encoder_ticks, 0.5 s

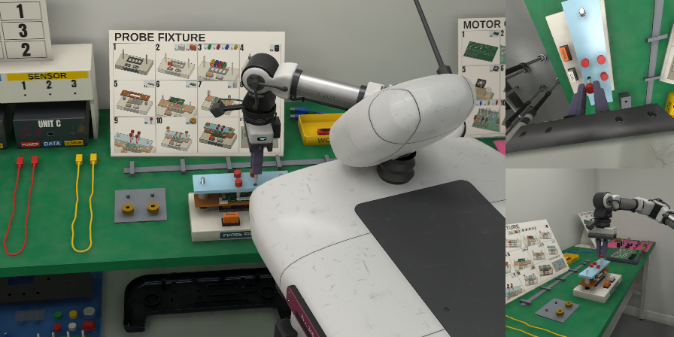R joints 59 111 -77 108 -66 95 -23, 682 -5 145, 0 0 -100, 97 -26 0, 15. Torso joints 506. Camera -642 568 1205, 74 -32 -60, -37 -93 3
2725,3310,1174,3282,1298,3128,1791,15,506

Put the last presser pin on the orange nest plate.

2725,3304,1165,3290,1289,3120,1794,11,506
